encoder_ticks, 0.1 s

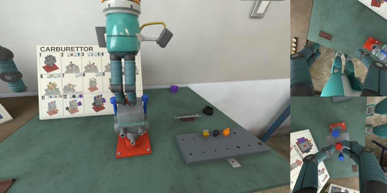R joints 87 33 -65 102 -96 97 94, 404 -7 176, 0 0 -100, -99 15 0, 19, tips 0 -18 145, 12 17 146, -12 18 146. L joints 85 79 -67 125 -81 87 -5, 370 239 221, 0 -1 -100, 35 -94 1, 95, tips 0 56 146, 12 -55 147, -12 -56 147. Torso joints 481. Base. Head -9 29. Camera 198 -13 283, 87 -13 -48, -15 -99 0
3034,2426,1313,3205,961,3147,3112,19,0,-18,145,12,17,146,-12,18,146,3016,2947,1291,3465,1126,3042,1996,95,0,56,146,12,-55,147,-12,-56,147,481,0,0,2048,1950,2374

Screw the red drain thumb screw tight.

3033,2427,1313,3206,960,3146,3106,19,0,-19,145,12,17,146,-12,18,146,3016,2947,1291,3465,1126,3042,1996,95,0,56,146,12,-55,147,-12,-56,147,481,0,0,2048,1952,2373
